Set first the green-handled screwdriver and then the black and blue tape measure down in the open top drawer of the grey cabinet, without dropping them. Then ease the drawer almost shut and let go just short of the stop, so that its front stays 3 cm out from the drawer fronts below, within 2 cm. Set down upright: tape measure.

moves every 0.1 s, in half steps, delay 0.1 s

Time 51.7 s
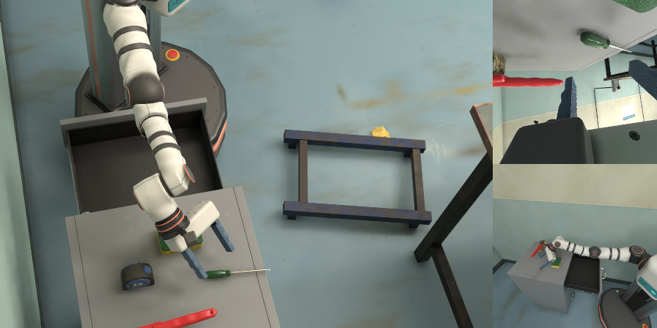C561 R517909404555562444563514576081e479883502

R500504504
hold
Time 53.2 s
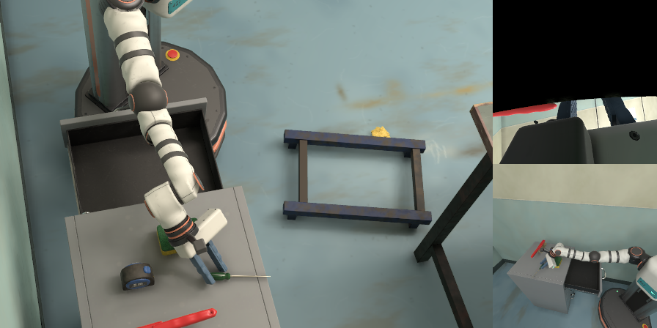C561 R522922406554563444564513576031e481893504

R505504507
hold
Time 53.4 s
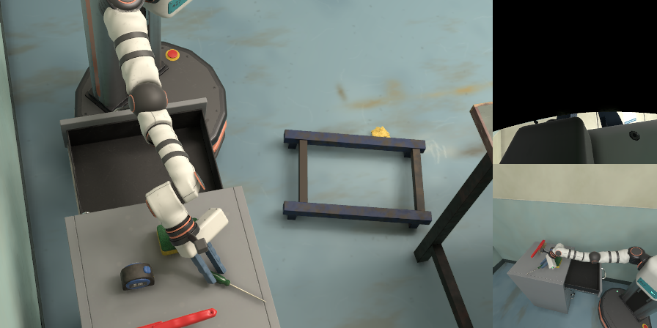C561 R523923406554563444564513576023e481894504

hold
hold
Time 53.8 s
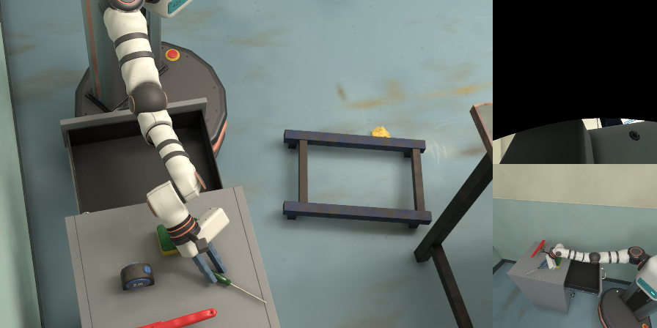C561 R523923407554563444564513576023e481895504

hold
hold
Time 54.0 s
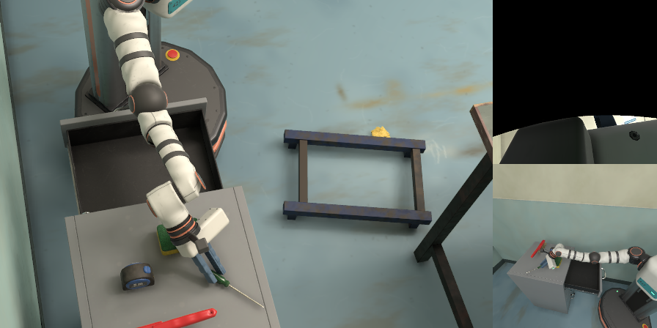C561 R523922407554563444564513576017e481895504

hold
hold
hold
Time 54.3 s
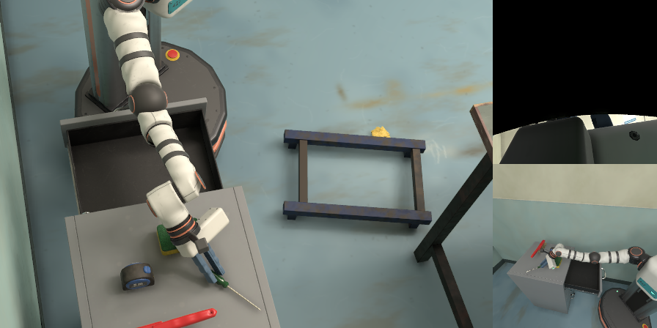C561 R523923407554563444564513576016e481895504

hold
R499496503
R499484503e500482500
R500464504e500466500
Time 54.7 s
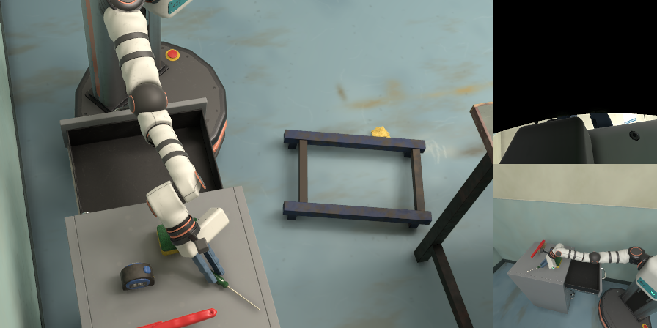C561 R523922407554563444564513576016e481894504

R500448504e500454500
R500444504e499452498
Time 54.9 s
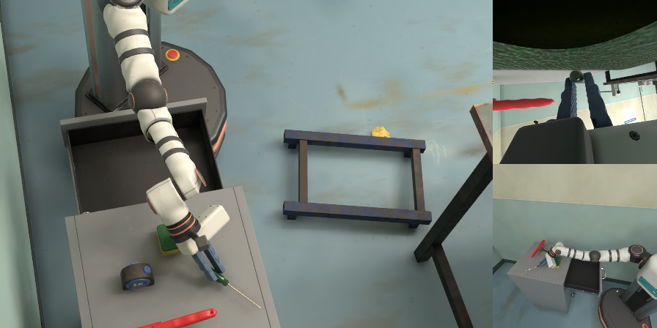C561 R523917407554563444564513576016e481891504

R500448504e499454498
R499454503e499454498
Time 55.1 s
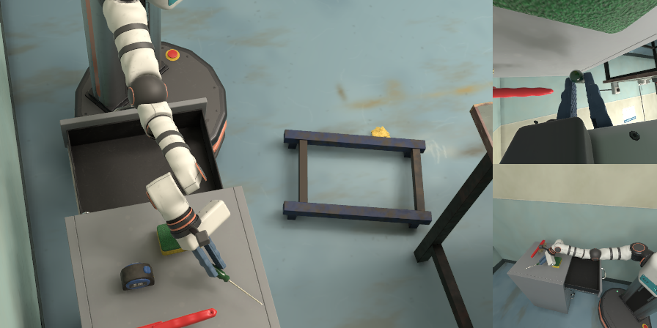C561 R523911407554563444564513576016e481886504

R499460503e500458500
R500470504e498464501
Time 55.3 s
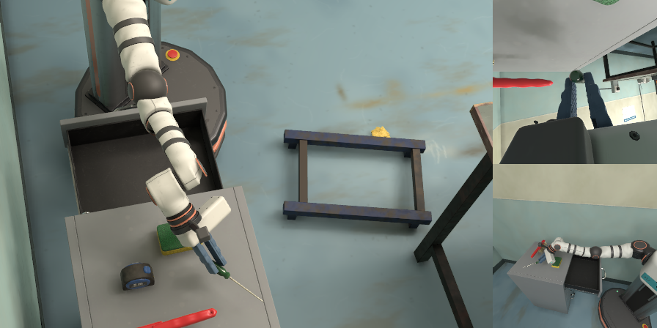C561 R523907407554563444564513576016e481881504

hold
hold
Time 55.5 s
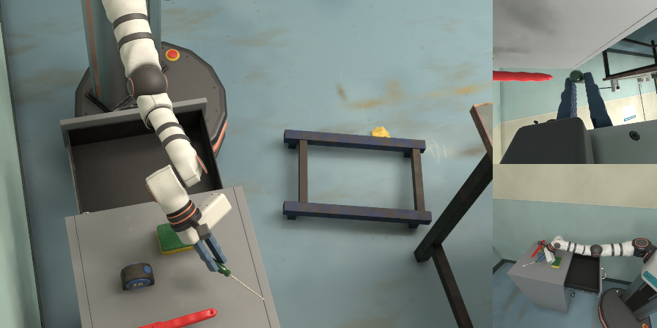C561 R523904407554563444564513576016e481876504

hold
hold
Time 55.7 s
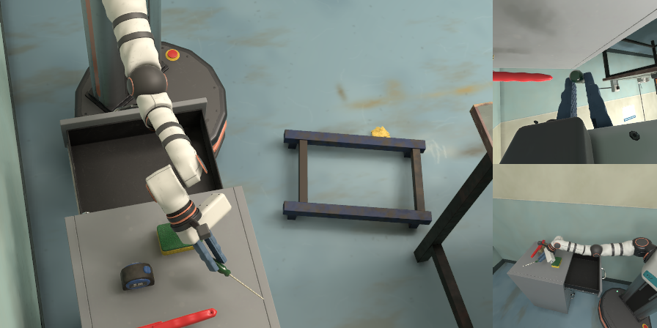C561 R523905407554563444564513576016e481877504

hold
R493498515502490499500
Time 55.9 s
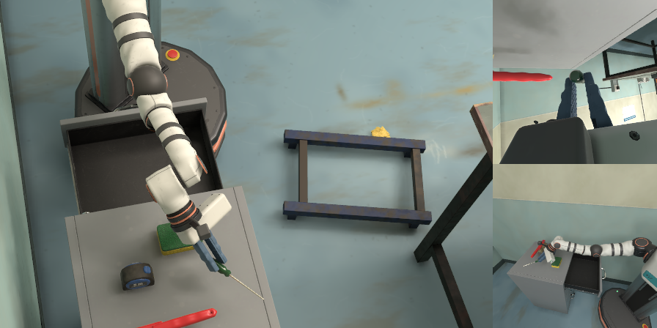C561 R523905407554563444564513576016e481877504

R487500528503480497500
R480502539503472497500
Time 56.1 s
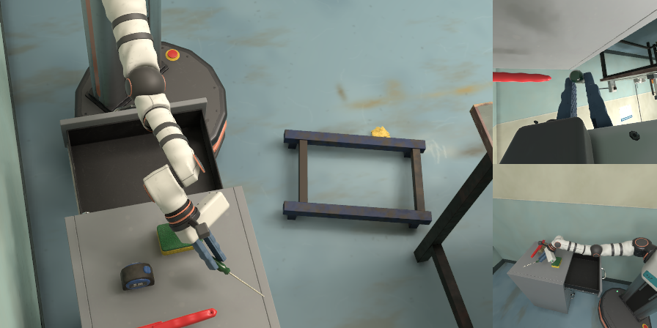C561 R522905408557564448560512579016e479878504

R476502551503466497500
R473502559503464497500
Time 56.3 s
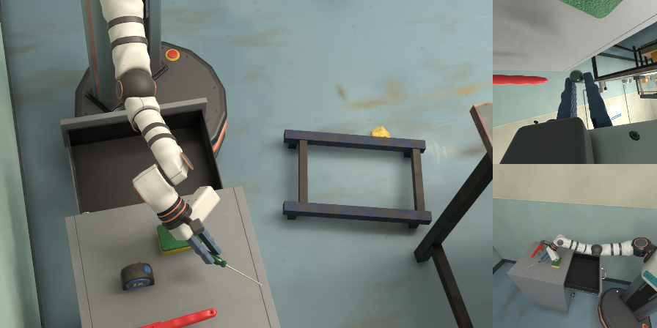C561 R520905413563563455551511585016e474881504

R470502564505464496500
R470500569505462496500
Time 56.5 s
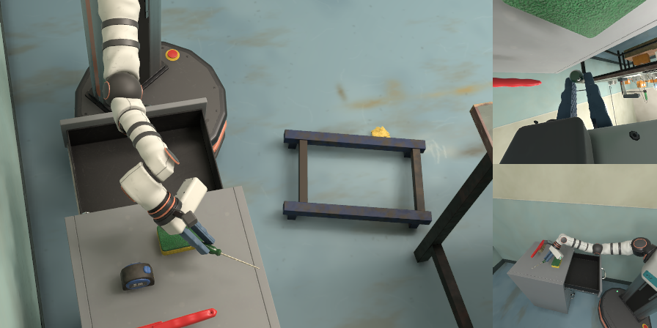C561 R517906419569563464540509591016e467885504

R469500573503462497500
R468502576504462499500
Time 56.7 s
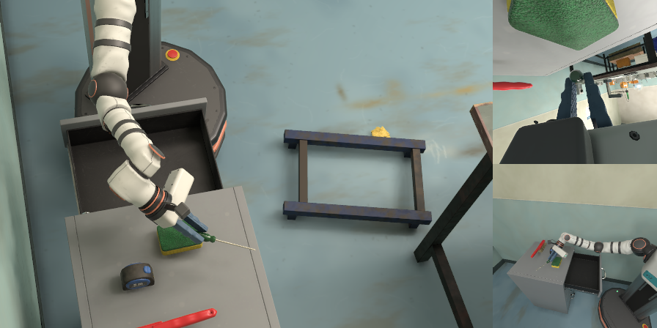C561 R514906426574563475527508596016e458887505

R467504578506462498500
R467510578506462498500
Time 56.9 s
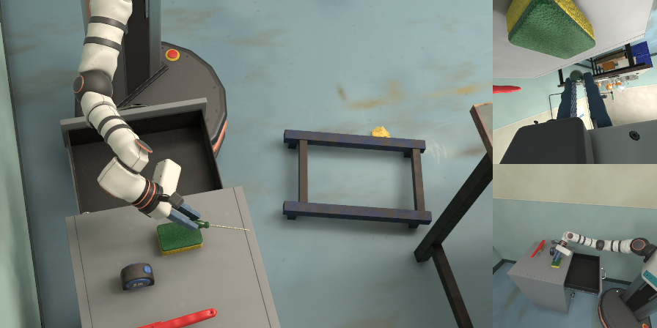C561 R510906434577562486513506599016e450887506

R466516581504462500500
R465522583504462500500
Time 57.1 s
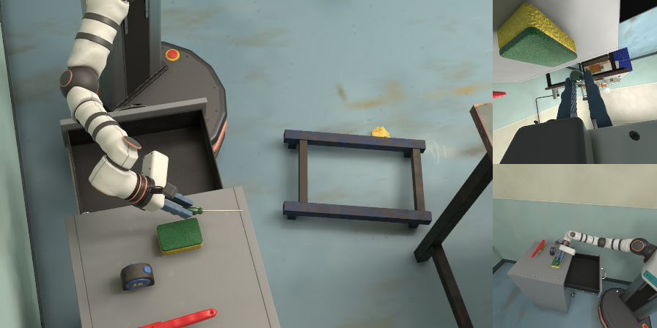C561 R507908442578562497500505600016e442885507

R463526584504462500500
R461534585504462499500
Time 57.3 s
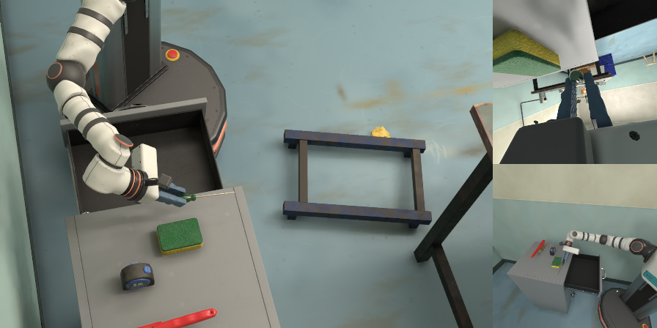C561 R503911451578562509486504599016e435882509

R461542585504464499500
R461556580503466501500
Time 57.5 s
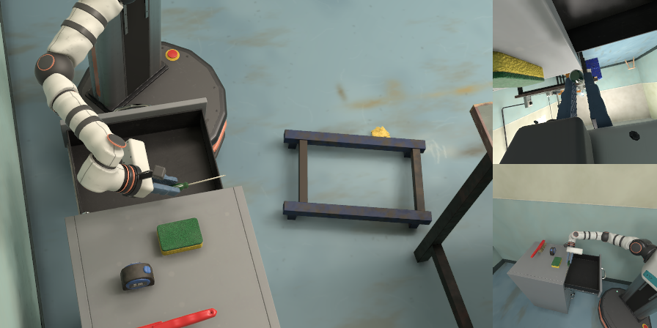C561 R497916461576562522470503595016e427875511

R461568574500470500500
R460574566497474499500
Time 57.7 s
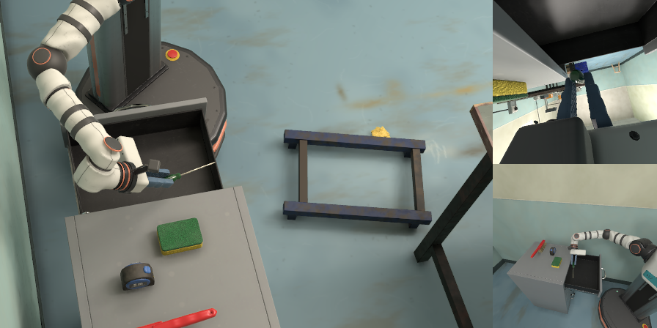C561 R494922467573562529462503592016e425874512

R461576561496476500500
R460576559493480498500
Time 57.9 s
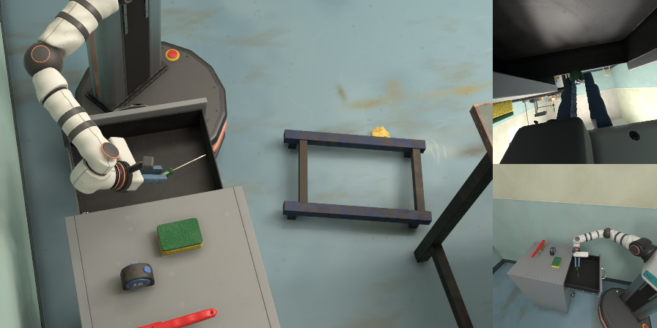C561 R490930474571561534454505588016e423872513

R462572559491482499500
R470564552491486499500
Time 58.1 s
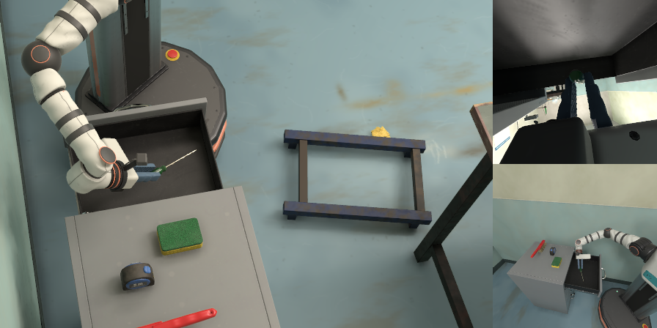C561 R486939480570561537448508585016e422872513

R477556541494490500500
R485548529496494500500
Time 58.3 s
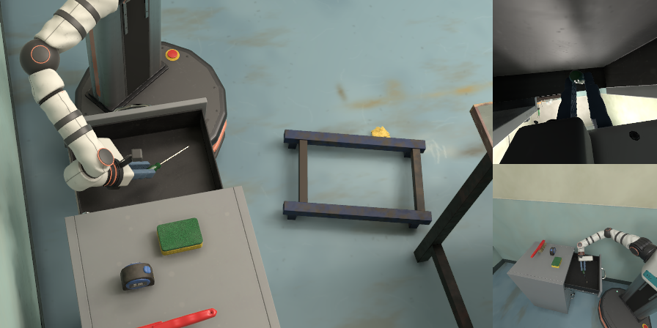C561 R483946485568562538444511582016e421872514

R494538519496498500500
R499526509
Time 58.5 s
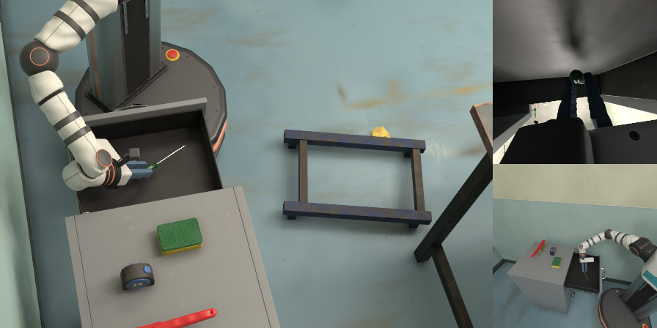C561 R482951488568562539442513581016e420875516

R501516504
R503510501
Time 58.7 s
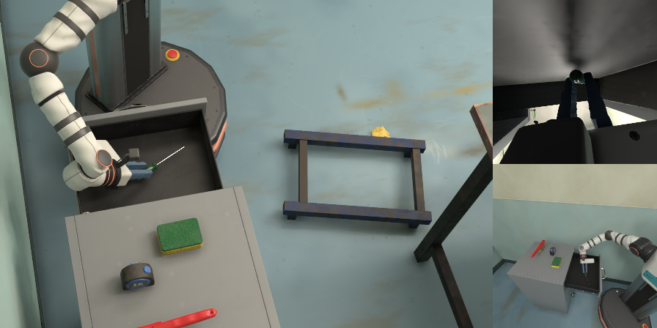C561 R482954488568563538442513581016e420879518

R500506500501500502531
hold
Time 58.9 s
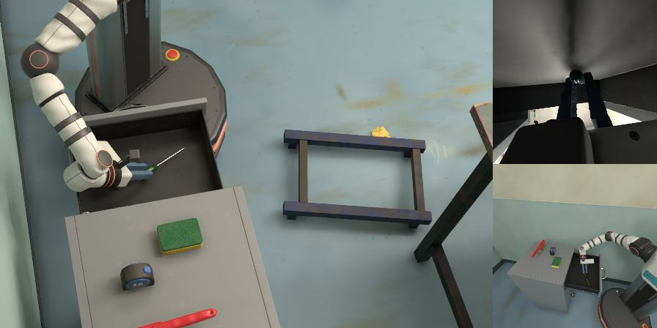C561 R482954488568563538442513581016e420880518

hold
hold
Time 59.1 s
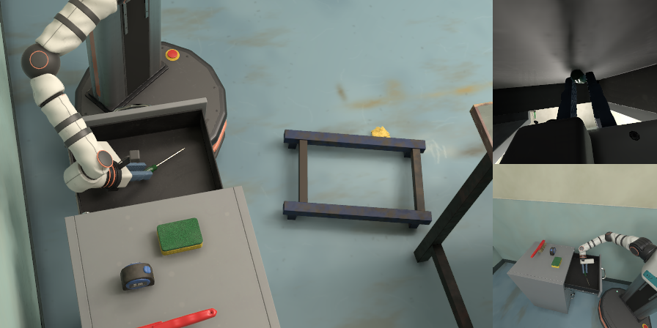C561 R481955488568563538442513581029e420881518

hold
hold
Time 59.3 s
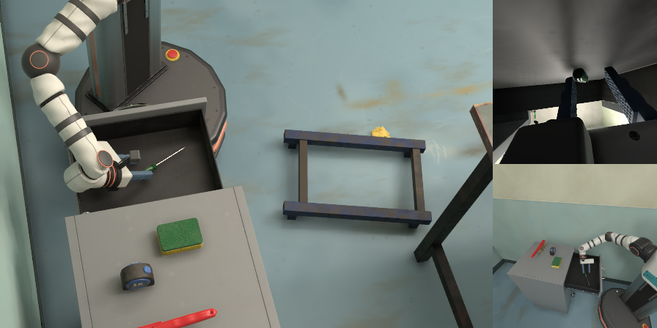C561 R482954488567563539442512581047e420881518

R502500499
R503500497
R506498493
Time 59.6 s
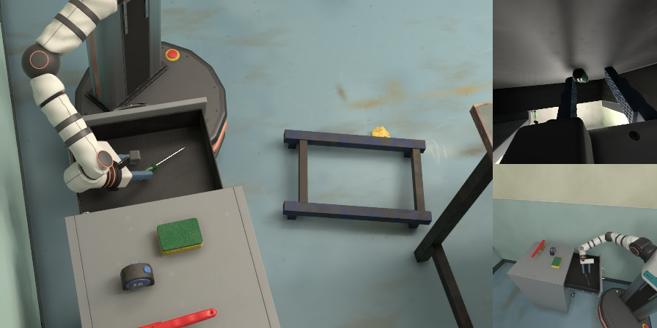C561 R482954488567563539442512581047e420881518

hold
hold
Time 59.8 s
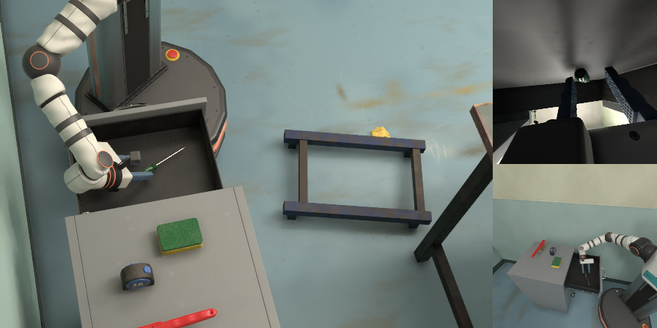C561 R482954487567563539442512581047e421882518

hold
hold
hold
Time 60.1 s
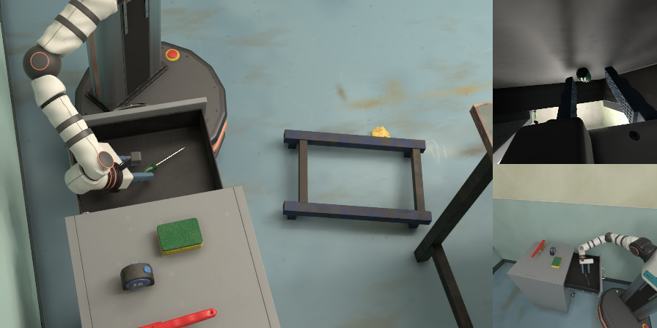C561 R482954487568563538442513581047e421883518

hold
R501498504
hold
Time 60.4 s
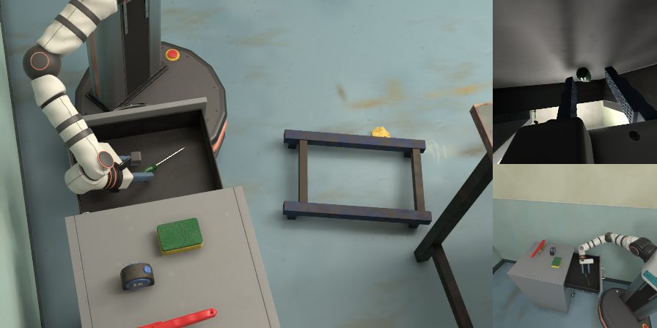C561 R482954487568563538442513581047e421882518

hold
hold
R501472491496496501500
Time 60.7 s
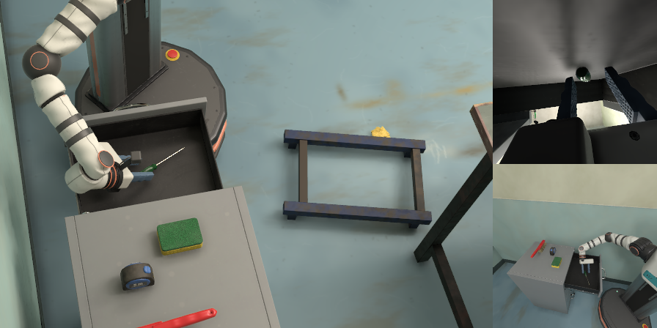C561 R482954487568563538442513581047e420882518

R501446478492490503500
R502438471486482507500
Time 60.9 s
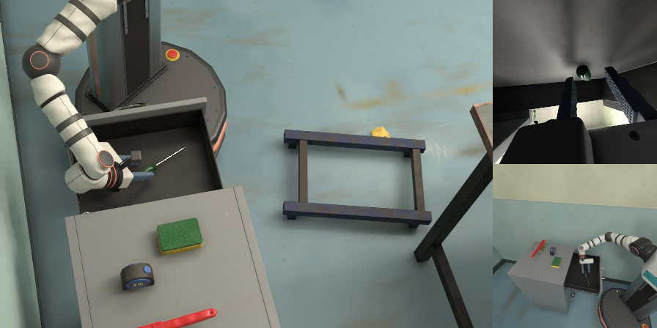C561 R482952486567564538441513580047e420879517

R503442467480476509500
R503444463476474511500
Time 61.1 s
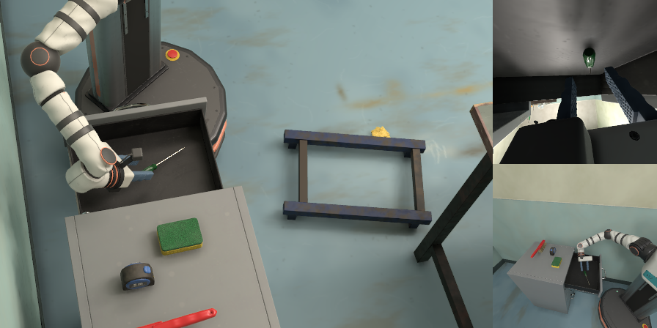C561 R482945483563567539436516575047e421874515

R504446460474476510507
R504444458471478508500
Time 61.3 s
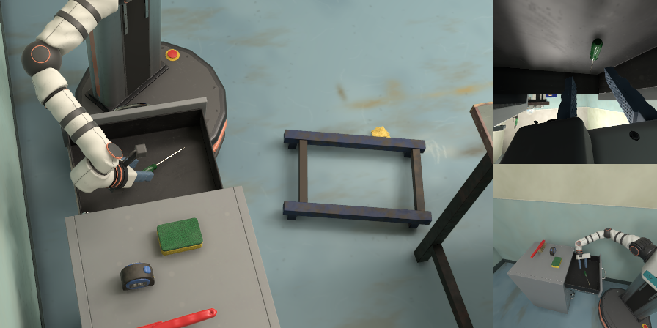C561 R483939479556573539428519567047e423872513

R505442456469480509500
R504442454469482507500
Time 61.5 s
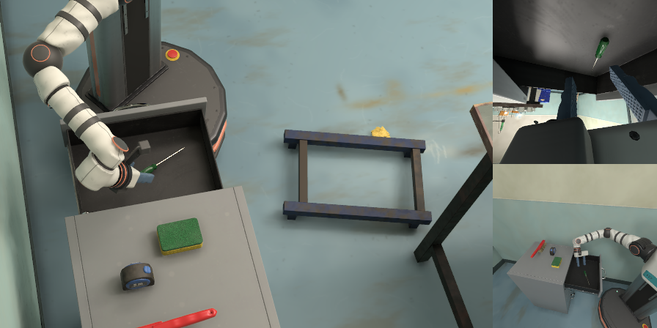C561 R483933474550579536422523558054e423871512

R504446452468484505512
R504450452468484505500
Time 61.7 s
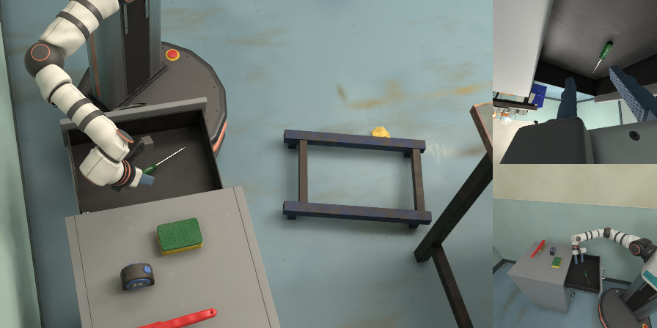C561 R483926469545585529417527549054e424870512

R504454452467484508500
R505458449466486506500
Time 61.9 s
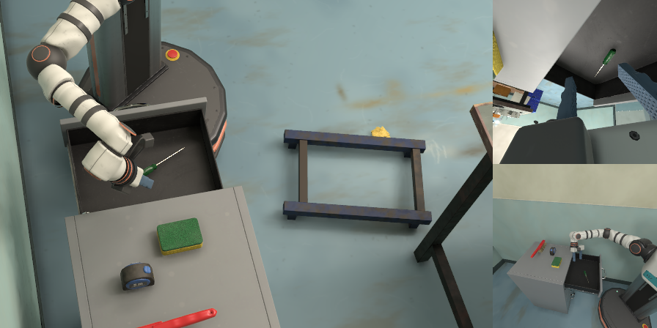C561 R483921463541589522414530540066e426872511

R505462449466488506511
R505470449464488507500
